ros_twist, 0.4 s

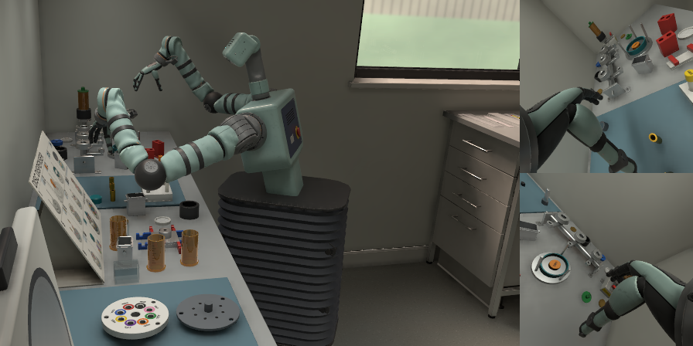R 638 -280 244, 0 0 -100, 87 50 0, 81, tips 13 -10 103, 18 89 104, 3 90 105. L 564 254 149, 0 -1 -100, -81 59 -1, 81, tips 12 21 98, 18 -99 98, 3 -99 100. Base. Camera -340 1918 713, 20 -92 -32, -97 -24 6

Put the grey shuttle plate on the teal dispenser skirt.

right_twist: {linear: {x: 0.003, y: -0.010, z: -0.005}, angular: {x: 0.01, y: 0.00, z: 0.00}}
right_gripper: {position: 0.081}
right_thumb: {thumb_x: 0.000, thumb_y: 0.000, thumb_z: 0.000}
right_index: {index_x: 0.000, index_y: 0.000, index_z: 0.000}
right_middle: {middle_x: 0.000, middle_y: 0.000, middle_z: 0.000}
left_twist: {linear: {x: 0.002, y: -0.008, z: 0.001}, angular: {x: 0.01, y: 0.00, z: 0.00}}
left_gripper: {position: 0.081}
left_thumb: {thumb_x: 0.000, thumb_y: 0.000, thumb_z: 0.000}
left_index: {index_x: 0.000, index_y: 0.000, index_z: 0.000}
left_middle: {middle_x: 0.000, middle_y: 0.000, middle_z: 0.000}
cmd_vel: {linear: {x: -0.015, y: 0.030}, angular: {z: 0.088}}
